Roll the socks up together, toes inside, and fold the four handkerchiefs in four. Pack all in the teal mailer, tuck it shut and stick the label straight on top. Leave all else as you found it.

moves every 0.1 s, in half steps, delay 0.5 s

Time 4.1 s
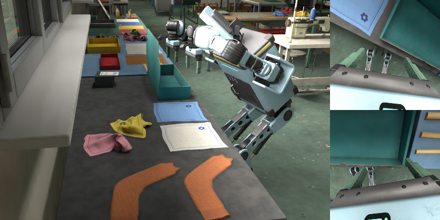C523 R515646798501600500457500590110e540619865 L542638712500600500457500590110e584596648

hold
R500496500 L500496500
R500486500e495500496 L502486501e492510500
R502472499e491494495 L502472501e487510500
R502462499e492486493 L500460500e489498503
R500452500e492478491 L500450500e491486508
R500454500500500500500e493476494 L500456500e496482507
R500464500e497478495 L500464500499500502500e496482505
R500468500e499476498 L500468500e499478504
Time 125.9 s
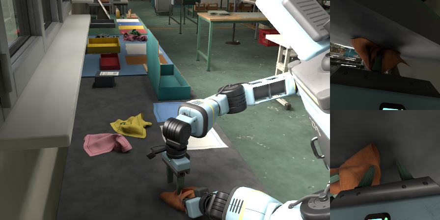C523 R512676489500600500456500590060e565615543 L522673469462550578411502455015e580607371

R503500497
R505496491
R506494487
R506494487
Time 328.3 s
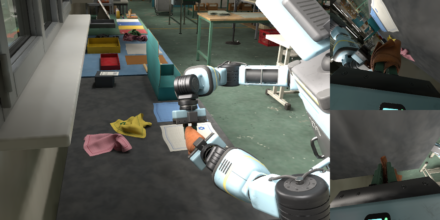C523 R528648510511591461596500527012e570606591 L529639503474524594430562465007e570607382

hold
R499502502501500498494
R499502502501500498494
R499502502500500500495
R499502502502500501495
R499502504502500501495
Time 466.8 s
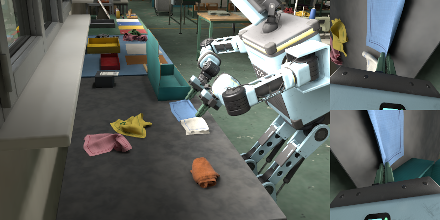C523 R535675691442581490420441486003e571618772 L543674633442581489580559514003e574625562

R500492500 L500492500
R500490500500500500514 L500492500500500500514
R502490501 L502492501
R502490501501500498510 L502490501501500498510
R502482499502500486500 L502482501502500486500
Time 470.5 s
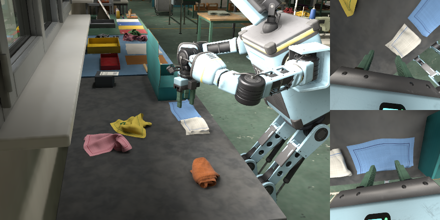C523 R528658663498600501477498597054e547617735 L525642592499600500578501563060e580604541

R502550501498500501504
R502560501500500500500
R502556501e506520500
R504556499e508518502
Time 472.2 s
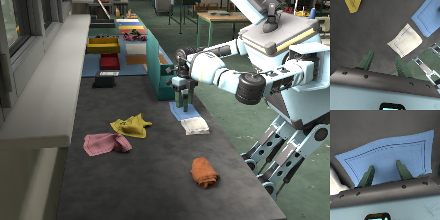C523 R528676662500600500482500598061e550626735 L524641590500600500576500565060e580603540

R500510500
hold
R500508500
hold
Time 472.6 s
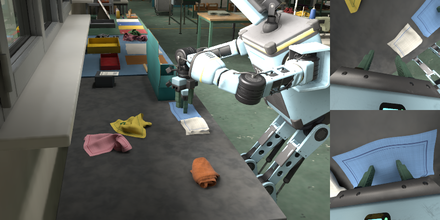C523 R528678662500600500482500598061e551627735 L524641590500600500576500565060e580603540

R500508500500500500495
hold
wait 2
R500506500500500500494
hold
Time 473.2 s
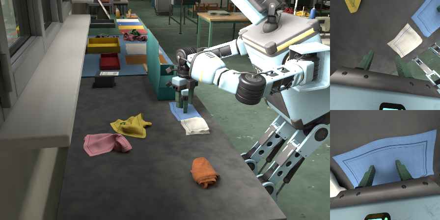C523 R528678662500600500482500598054e550627735 L524641590500600500576500565060e580603540

R501508502
L500500500
R500508500500500500494
hold
hold
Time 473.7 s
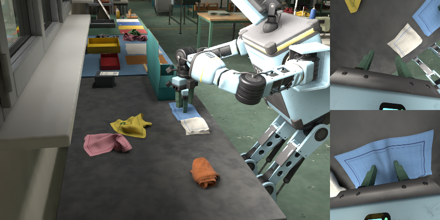C523 R528678662500600500482500598048e550627735 L524641590500600500576500565060e580603540

hold
R501508502500500500494
hold
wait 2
R500508500501500498495
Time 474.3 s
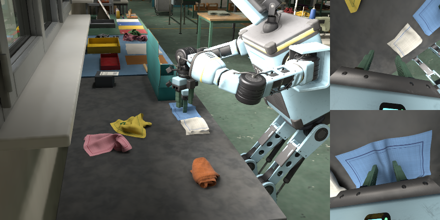C523 R528678662500600500482500598042e551627735 L524641590500600500576500565060e580603540

hold
hold
hold
R499508502500500500494
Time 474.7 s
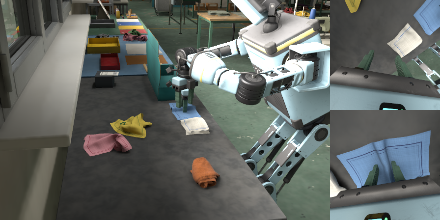C523 R528678662499600500482500598036e551627735 L524641590500600500576500565060e580603540

hold
hold
hold
R502508501500502500495
hold
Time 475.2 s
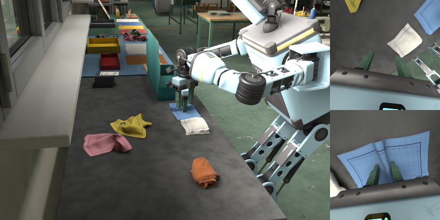C523 R528678662500600500482500598032e550627735 L524641590500600500576500565060e580603540

hold
hold
R499508502500500500493
hold
hold
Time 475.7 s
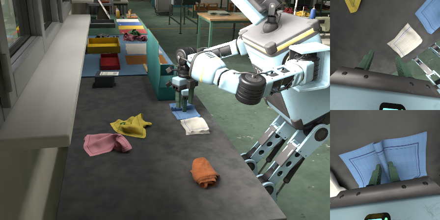C523 R528678662500600500483500598021e551627735 L524641590500600500576500565060e580603540

hold
R500508500501500498495
hold
hold
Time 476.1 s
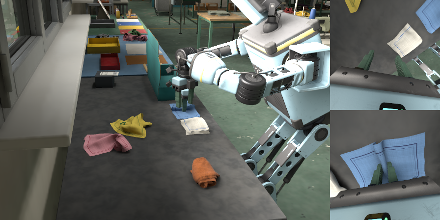C523 R528678662499600500483500598015e551627735 L524641590500600500576500565060e580603540

hold
R501508502500500500494
hold
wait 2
R499510502502500501495
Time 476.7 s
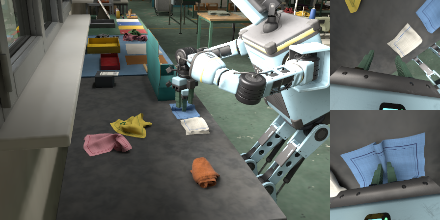C523 R528678662500600500482500598013e551627735 L524641590500600500576500565060e580603540

hold
R501508502
hold
hold
hold
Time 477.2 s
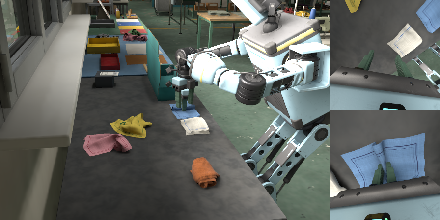C523 R528678662500600500482500598011e551627735 L524641590500600500576500565060e580603540

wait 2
R500488500
R500476500
R501468498
R501466498
R501462498
R501462498
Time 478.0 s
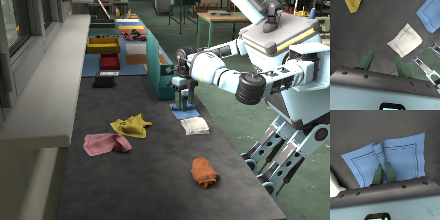C523 R528678662499600500482500598011e551627735 L524641590500600500576500565060e580603540

R501464498
R501464496
R504458480
R508454465e484474468
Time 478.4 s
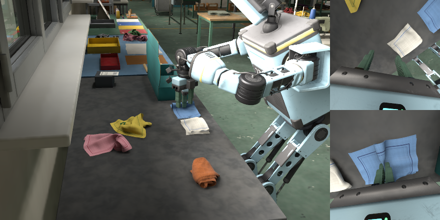C523 R529672662500600501482499598004e549624734 L524641590500600500576500565060e580603540

R508454459e481456465
R510456459e483454466
R510454459e485456464
R510458459498500499500e487452465
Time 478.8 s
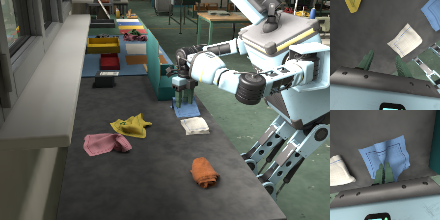C523 R529663661500600501482499598004e547620732 L524641590500600500576500565060e580603540

R508472459496500499500e492466471
R509490461494500498500e496488472
R509500461494500498500
R509498461494500498500
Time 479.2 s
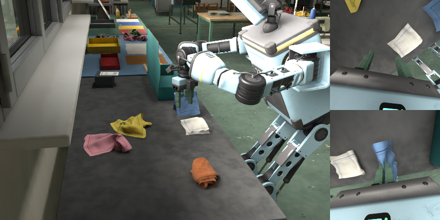C523 R531653652500600501482499598004e544611724 L524641590500600500576500565060e580603540

R509498461494498498500
R509498461492498498500
R509498461492500498500
R509498463494500500500
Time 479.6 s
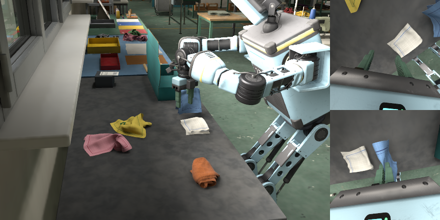C523 R532648644500600499482501598004e543606719 L524641590500600500576500565060e580603540

R505500476
hold
R500500500
hold
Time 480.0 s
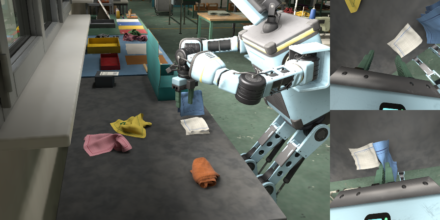C523 R534647636502600494482506598004e542607713 L524641590500600500576500565060e580603540

hold
hold
hold
hold
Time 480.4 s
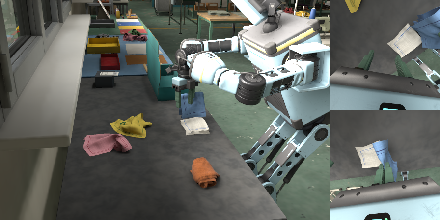C523 R535647630502600491482509598004e543608710 L524641590500600500576500565060e580603540

hold
hold
hold
hold
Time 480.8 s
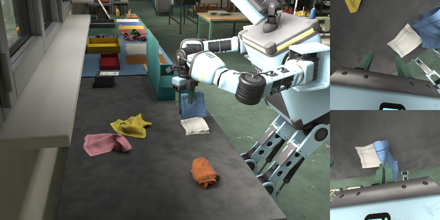C523 R536647630502600491482509598004e543608710 L524641590500600500576500565060e580603540

R500508500
R500516500
R502520501
R501518502
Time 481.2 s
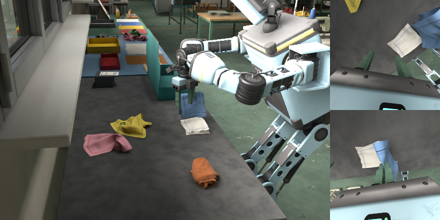C523 R535647631502600491482509598004e543608710 L524641590500600500576500565060e580603540

R499518512498502499500
R496516522494502498500
R494516527494500498500
R494516529494500498500
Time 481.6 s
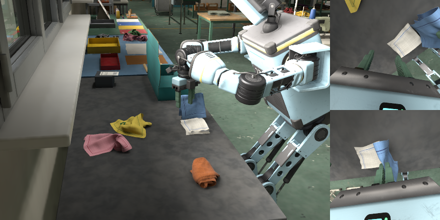C523 R536650631502600491482509598004e543609710 L524641590500600500576500565060e580603540

R495518532490500497500
R494520534486500498500
R494520536484500497500
R494520536484500497500e516516561
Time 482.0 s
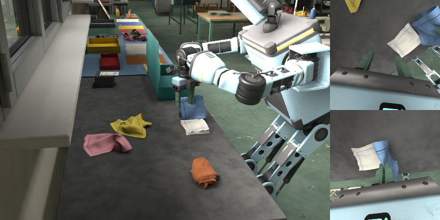C523 R535653634502599489483511598004e543611713 L524641590500600500576500565060e580603540

R492522533484500497500
R492524533484500497500
R494524534482500497500
R495526532482500497500
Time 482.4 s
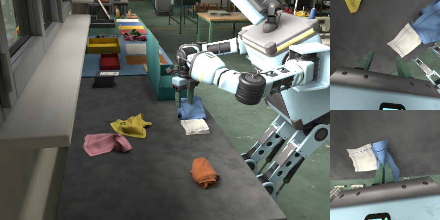C523 R534657641504598481483519597004e545616724 L524641590500600500576500565060e580603540

R495526530482500497500
R494526527482500497500
R495528526482500497500
R495526526482500497500
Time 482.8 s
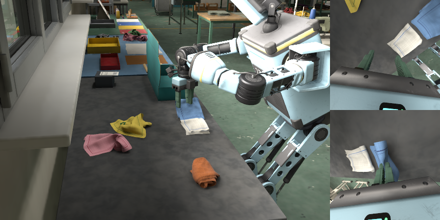C523 R532663649506594467483533593004e550621740 L524641590500600500576500565060e580603540

R496520522487500496500
R497514516490500497500
R499512512490500499500
R498514514490500499500
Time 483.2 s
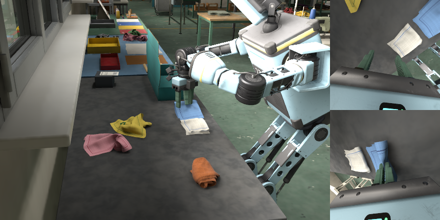C523 R531668654508590456484544588004e555625748 L524641590500600500576500565060e580603540

R496512513490500497500
R497510512492500498500
R498506508
hold
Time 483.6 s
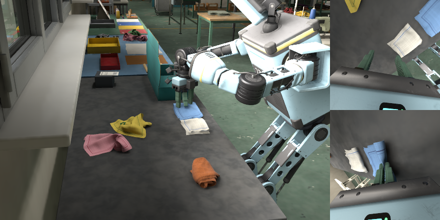C523 R531672658510585448485553583004e560628754 L524641590500600500576500565060e580603540

hold
R500496500498500499511
R501490502496500499526
R501488504494500498500
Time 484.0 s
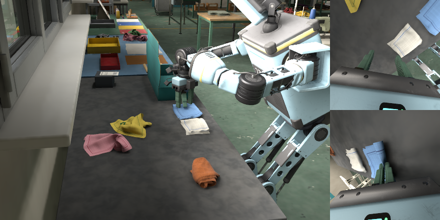C523 R530674661511581442486559580004e563630758 L524641590500600500576500565060e580603540

R499490504494500500523
R499490504496500501500
R499486504498500499508
R498476508508500500500
R496464513518500503508
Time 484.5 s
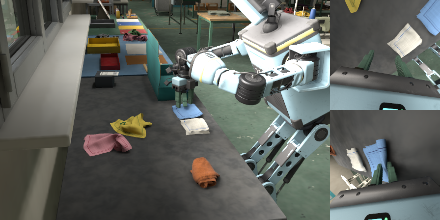C523 R530673662511580441486560579029e565630759 L524641590500600500576500565060e580603540

R497460516524500505500
R496460513526500503500e473460486
R492464498526500503500
R486468483526500505500
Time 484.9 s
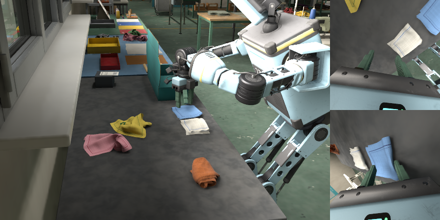C523 R530670663511579439486562578052e564628760 L524641590500600500576500565060e580603540

R484472475526500503500
R484470475528500504500
R484470475527500506500
R484470475526500505500
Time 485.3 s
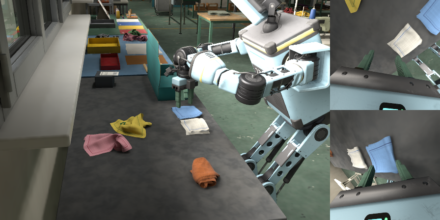C523 R529661666508588454485547587060e559621757 L524641590500600500576500565060e580603540

R484470475526500505500
R486472477524500503500
R492482485516500503500
hold
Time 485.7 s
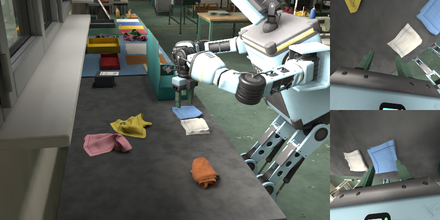C523 R526656661506595470484530594060e552616747 L524641590500600500576500565060e580603540

hold
hold
hold
B501503500
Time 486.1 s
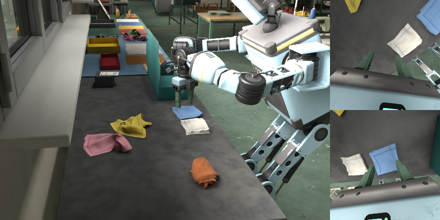C523 R522649655502600490483510598060e545608731 L524641590500600500576500565060e580603540

B503507500
B505512500
B506517500
B508521500
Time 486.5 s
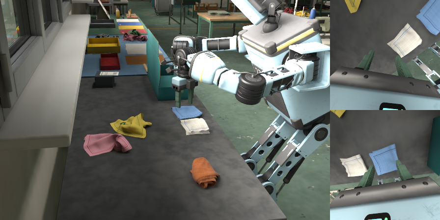C523 R522649656502600492483509598060e545608731 L524641590500600500576500565060e580603540

B510525500
B511529500
B512532500
B513534500
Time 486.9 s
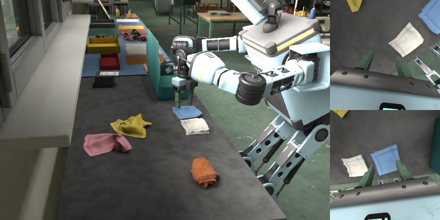C523 R522649653502600491483509598060e544608728 L524641588500600500576500565060e580603537

B514536501
B515537501
B515537500
B514536500
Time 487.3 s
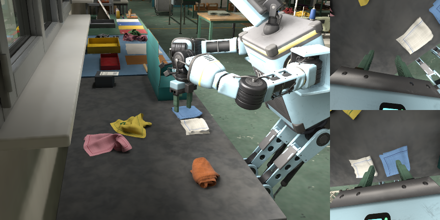C523 R519649640502600491483509598060e541608714 L521641574500600500576500565060e577603522

B513535500
B513533500
B512531500
B511528500
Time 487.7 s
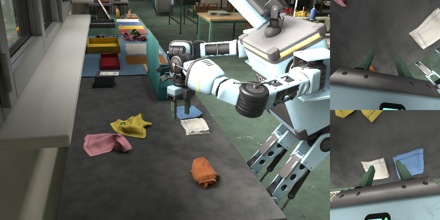C523 R517649625502600491483509598060e539608701 L518641560500600500576500565060e574603510

B510525500
B508521500
B506516500
B504511500
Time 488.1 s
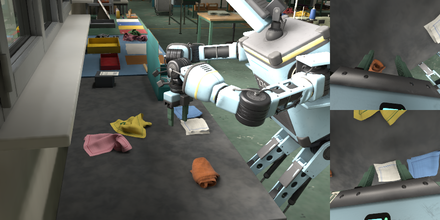C523 R514649609502600492483509598060e536608685 L515641543500600500576500565060e571603494

B503506500
hold
hold
hold
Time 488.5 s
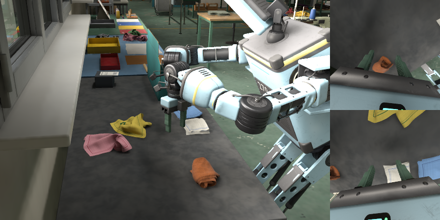C523 R511649597502600492483509598060e533608673 L513641531500600500576500565060e569603482

hold
hold
hold
hold
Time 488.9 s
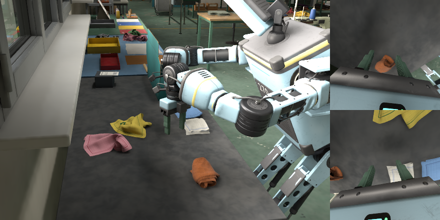C523 R510649593502600492483509598060e533608670 L512641528500600500576500565060e568603479

R475500516500500506500 L508500500507498506497
R448500529502500515500 L518502501513496512500
R438500534501500517500 L521502500515496513500
R438500534501500517500 L520502502515496513497
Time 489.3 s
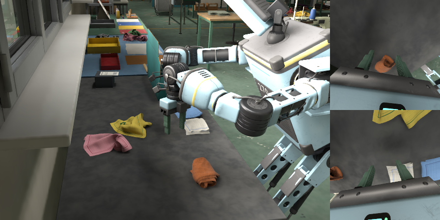C523 R510649594502600491483509598060e533608670 L512641528500600500576500565060e568603479

R437500536503502520500 L520502502515496513500
R438498534503502520497 L520502502515496513500
R438498534501500517500 L520500502517496513500
R438500534501500517496 L520500502516496515496
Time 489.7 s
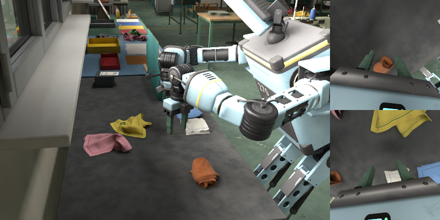C523 R502649598494599492482507598060e533608672 L515642528493600507574501567057e573606473

R440500535501500517500 L521502500514496515500
R440502533501500517500e504494514 L520502502515496513500
R440510520500500515500e499494502 L517502507515496513500
R440520507500500513500e496506486 L513504512513498512500
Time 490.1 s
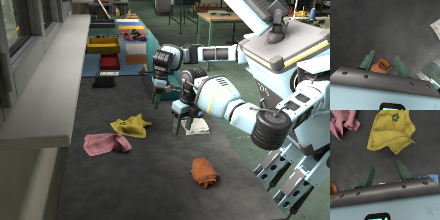C523 R490649605482598493482503598057e534607675 L519642529484597516573501569054e579608467

R442526500499500510500e495512480 L513506514513498512500
R442526500497500510500 L513504514513496514500
R443526502499500510500 L514504515513498514500
R443526502499500510500 L513504514513498514500
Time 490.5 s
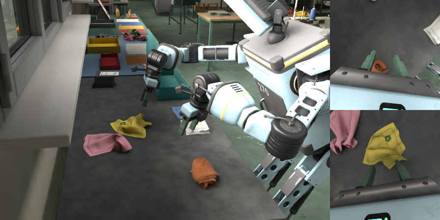C523 R475650612469595494482500598056e535606678 L524642530472592528570500571050e589612460

R442524500497500510500 L513504514513498512500
R442526500497500510500 L513504514513498512500
R444526500499500510500 L513504514513498514500
R448524501499500510500 L513504514513496514500
